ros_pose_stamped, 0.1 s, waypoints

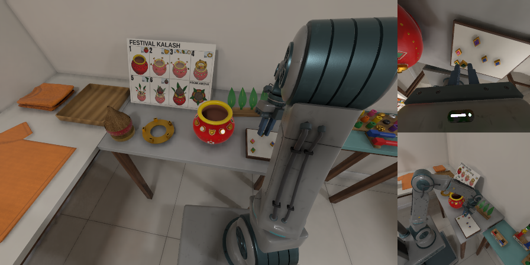R 411 -70 82, -33 13 -93, 18 -96 -20, 18. Base. Camera 0 155 557, 64 4 -77, 6 -100 0
pose: {position: {x: 0.4112, y: -0.0703, z: 0.0824}, orientation: {x: -0.978, y: -0.103, z: 0.160, w: 0.083}}
gripper: {position: 0.0179}
base: {forward: 0.0000, left: 0.0000, turn_left: 0.000}

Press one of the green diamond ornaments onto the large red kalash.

pose: {position: {x: 0.4178, y: -0.0528, z: 0.1085}, orientation: {x: -0.948, y: -0.276, z: 0.077, w: 0.138}}
gripper: {position: 0.0121}
